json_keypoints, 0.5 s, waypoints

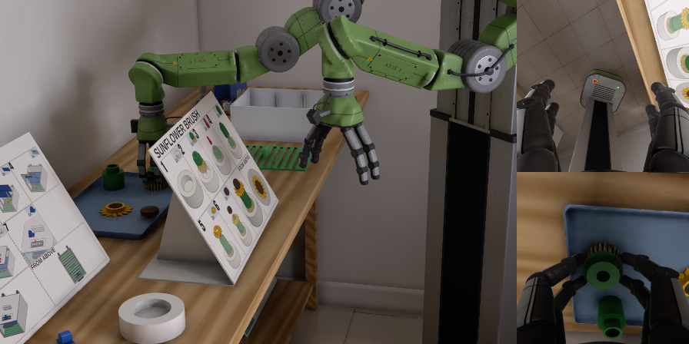R 567 -411 39, 0 0 -100, 65 76 0, 46, tips 18 -31 147, 18 31 147, -18 31 147, -18 -32 147. L 413 132 181, 0 0 -100, 29 -96 0, 126, tips 18 74 147, 18 -74 147, -18 -74 147, -18 74 147. Base. Camera 1345 1425 757, -47 -81 -34, -86 51 -3
{"right": {"points": [566.6, -410.5, 159.5, 545.4, -435.8, 39.4, 588.5, -385.3, 39.5], "thumb": [18.4, -30.9, 146.9], "index": [18.4, 31.5, 146.7], "middle": [-18.4, 31.5, 146.7], "ring": [-18.4, -31.9, 146.7]}, "left": {"points": [412.3, 132.5, 301.4, 433.6, 62.4, 181.5, 391.5, 202.3, 181.3], "thumb": [18.4, 74.0, 146.6], "index": [18.4, -74.1, 146.5], "middle": [-18.4, -74.1, 146.5], "ring": [-18.4, 74.1, 146.5]}, "base": [0.0, 0.0, 0.000]}

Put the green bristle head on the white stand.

{"right": {"points": [567.3, -410.5, 159.8, 553.8, -426.2, 39.8, 580.7, -394.6, 39.8], "thumb": [18.5, 1.9, 134.0], "index": [18.4, -12.2, 126.8], "middle": [-18.4, -12.5, 126.8], "ring": [-18.4, 12.4, 127.7]}, "left": {"points": [412.2, 131.7, 301.4, 432.9, 61.5, 181.5, 392.2, 201.8, 181.3]}, "base": [0.1, -0.5, 0.000]}
